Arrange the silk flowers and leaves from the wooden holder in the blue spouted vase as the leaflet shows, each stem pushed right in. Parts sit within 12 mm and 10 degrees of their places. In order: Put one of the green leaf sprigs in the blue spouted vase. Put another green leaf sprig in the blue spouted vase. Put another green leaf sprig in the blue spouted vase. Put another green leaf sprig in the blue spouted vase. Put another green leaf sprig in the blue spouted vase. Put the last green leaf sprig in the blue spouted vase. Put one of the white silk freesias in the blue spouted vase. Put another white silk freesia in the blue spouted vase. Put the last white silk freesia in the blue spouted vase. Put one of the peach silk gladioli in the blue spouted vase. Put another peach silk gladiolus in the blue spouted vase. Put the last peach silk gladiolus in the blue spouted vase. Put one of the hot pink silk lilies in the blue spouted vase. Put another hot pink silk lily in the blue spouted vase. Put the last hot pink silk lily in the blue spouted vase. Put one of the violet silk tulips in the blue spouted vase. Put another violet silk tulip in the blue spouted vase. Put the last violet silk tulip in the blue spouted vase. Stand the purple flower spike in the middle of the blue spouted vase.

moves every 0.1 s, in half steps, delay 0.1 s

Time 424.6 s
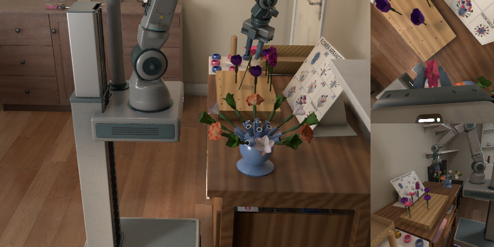C527 R566653686486598514576520438031e499553658

R517446407479520519500
R520450404477518512500
R527458400481518505500
R531468400484518497500
R534480399489518491500
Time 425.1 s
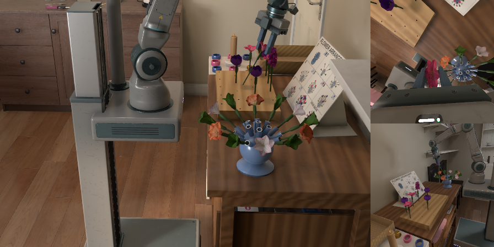C527 R571640661476597500561515423031e503554656

R536490398491518485500
R538502399495518482500
R538510399495516482500
R537520401496514485500
R535526406497510488500
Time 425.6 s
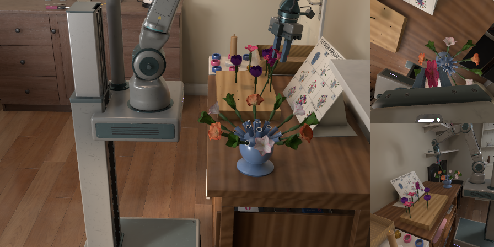C527 R581639634489599497550503413031e505554651

R525532424497506492500
R516532450
R507524475499500497500
R502512490
hold
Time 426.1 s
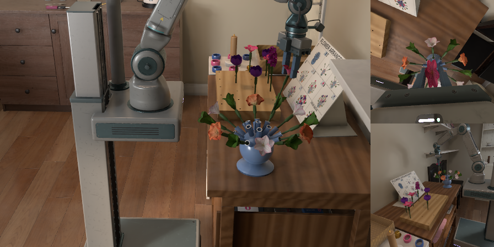C527 R586646619494600496546500411031e511557647

hold
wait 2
R490514493
R481528487
R483532488
R492528494
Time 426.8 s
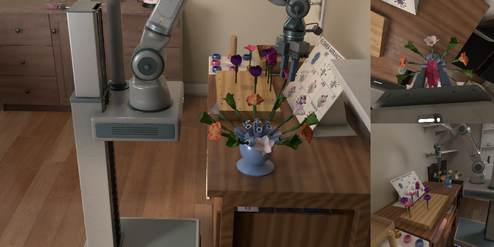C527 R584650618494600496547500411031e511557646

R495526498
R491526496
R487528494
R488528493
R490526493
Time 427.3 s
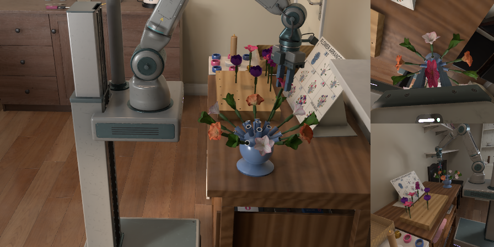C527 R581657617494600496547500412031e512557646

R491522496
R493512497
R496506498
hold
hold
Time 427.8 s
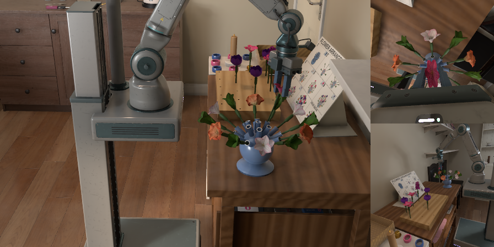C527 R580661616494600496547499412031e512557645

R496506498500502500540
R496506498500502500540
R498502499500500500534
R500500500
hold
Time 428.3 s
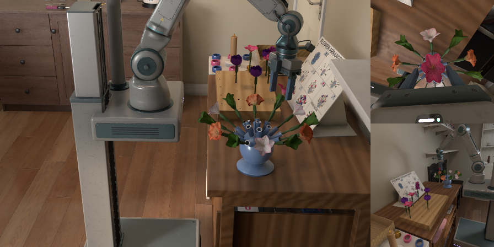C527 R579661616494600496546499411071e513558645

hold
hold
hold
hold
hold
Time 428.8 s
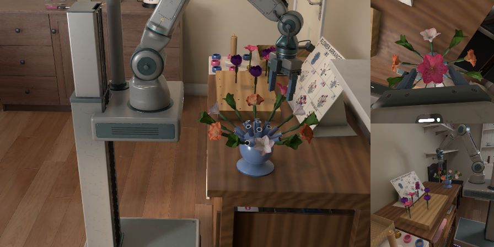C527 R579662615494600496546499411083e513558645

R505476502
R512452507
R514444517
R518450530
R525462557502498501500
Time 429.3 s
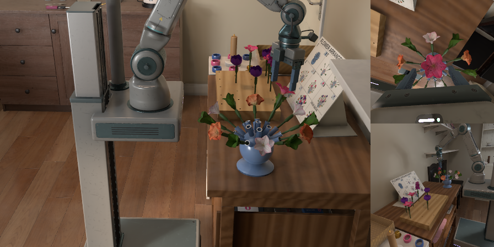C527 R581652618494600496546499411083e510557646

R531472584502496501500
R530482601501492498500
R530486605502488496500
R529488607503484497500
R528492609503482497500
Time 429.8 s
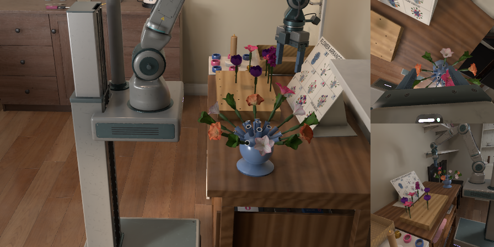C527 R589646641496600497552499415083e510556651

R528496611504480495500
R524496609505480493500
R522496608505480493500
R521498612504480495500
R518500613504480495500e516514538
